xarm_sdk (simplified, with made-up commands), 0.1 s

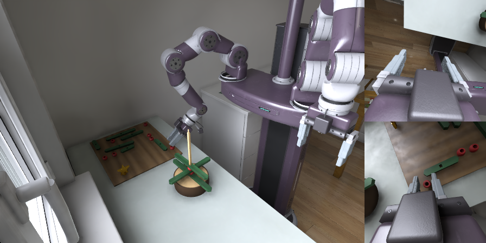R 373 -288 837, 68 -21 -71, -29 -96 1, 33. L 282 346 1121, 0 0 -100, 0 -100 0, 94. Base. Camera 842 544 1529, -47 -71 -52, -81 58 -6
right.set_servo_cartesian([372.9, -287.9, 836.9, 179.5, -45.1, -16.8])
right.set_gripper_position(297)
left.set_servo_cartesian([281.8, 346.0, 1120.6, -179.8, -0.1, 0.0])
left.set_gripper_position(850)
base.move(0.0, 0.0, 0.0)

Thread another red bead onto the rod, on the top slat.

right.set_servo_cartesian([371.5, -288.9, 836.4, 180.0, -45.2, -17.7])
left.set_servo_cartesian([282.0, 346.5, 1120.4, -179.8, -0.1, 0.0])
base.move(0.0, 0.2, 0.0)
